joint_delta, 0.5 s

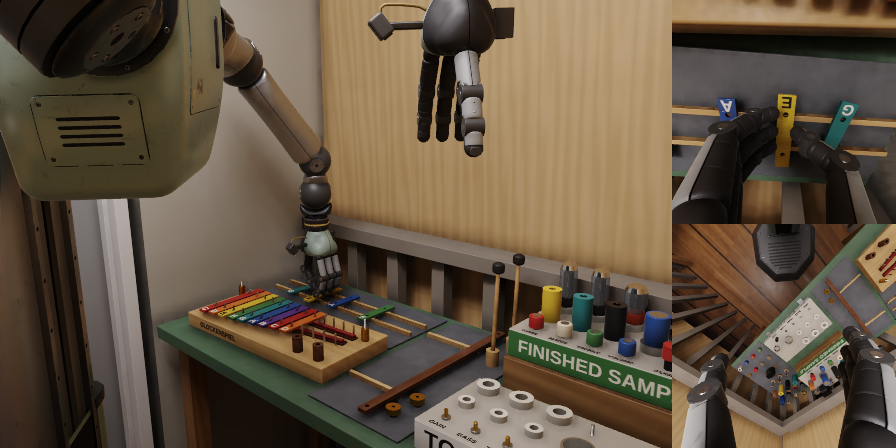R joints 132 18 -105 117 -70 35 99, 410 -33 466, 0 0 -100, 0 100 0, 126, tips 0 -75 145, 23 74 147, 0 74 147, -23 74 147. L joints 55 87 -111 74 -34 12 34, 254 695 36, 1 0 -100, -66 75 0, 13, tips 0 16 145, 23 -14 146, 0 -14 147, -23 -15 147. Torso joints 912. Base. Camera 251 -706 531, 3 97 -24, 100 -4 -3

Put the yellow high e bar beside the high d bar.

R500500500501500500500500 L492494497494514506508498t500498500i500502500m500502500r500502500 B500500500
